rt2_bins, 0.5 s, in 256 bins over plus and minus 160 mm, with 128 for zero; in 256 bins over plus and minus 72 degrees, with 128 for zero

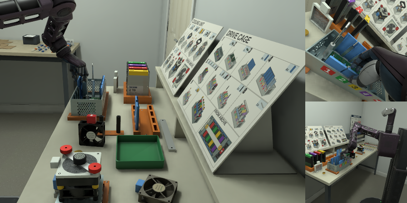R 455 59 113, 0 -4 -100, 90 -43 2, 17, tips 12 25 105, 20 54 105, 5 54 105, -8 34 55, -18 33 49. Base. Camera 244 -1042 458, 43 82 -37, 89 -44 6

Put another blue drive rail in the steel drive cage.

0 144 96 158 129 129 129 202 128 128 128 128 128 128 128 128 128 128 128 128 128 128 128 128 128 128
